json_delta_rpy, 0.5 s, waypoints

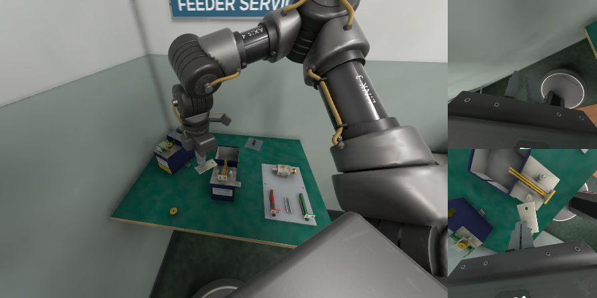R 456 -120 178, 1 0 -100, -98 -18 -1, 1. L 300 250 322, 0 52 -85, 21 -83 -51, 16. Base. Head -26 42. Camera 126 -37 526, 67 -33 -66, -44 -90 0

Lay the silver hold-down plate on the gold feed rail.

{"right": {"position": {"x": -14.0, "y": -61.5, "z": -8.6}, "rotation": {"roll": 0.3, "pitch": 0.7, "yaw": -41.0}, "grip": 0.00}, "left": {"position": {"x": -0.6, "y": 0.3, "z": 0.2}}, "base": {"forward": 0.2, "left": 0.0, "turn_left": 0.0}, "head": {"pan": 0.2, "tilt": 0.0}}
